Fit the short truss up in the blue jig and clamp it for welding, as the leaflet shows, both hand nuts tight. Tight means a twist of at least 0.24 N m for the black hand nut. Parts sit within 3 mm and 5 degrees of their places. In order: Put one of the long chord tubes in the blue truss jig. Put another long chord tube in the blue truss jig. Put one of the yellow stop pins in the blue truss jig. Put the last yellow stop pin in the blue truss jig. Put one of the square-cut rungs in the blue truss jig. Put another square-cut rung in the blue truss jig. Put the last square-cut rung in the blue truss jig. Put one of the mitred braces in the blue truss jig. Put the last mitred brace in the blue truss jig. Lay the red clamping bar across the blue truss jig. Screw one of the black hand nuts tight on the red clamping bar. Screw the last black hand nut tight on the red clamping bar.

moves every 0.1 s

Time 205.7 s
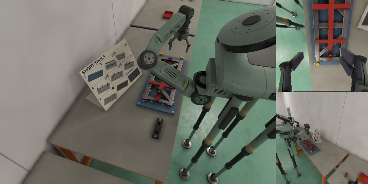C549 R568672494500600500406500534100e511646433

hold
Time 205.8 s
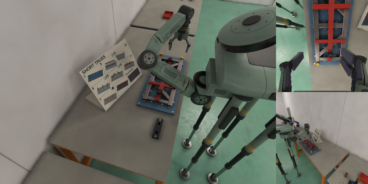C549 R568672494500600500406500534100e511646433

done
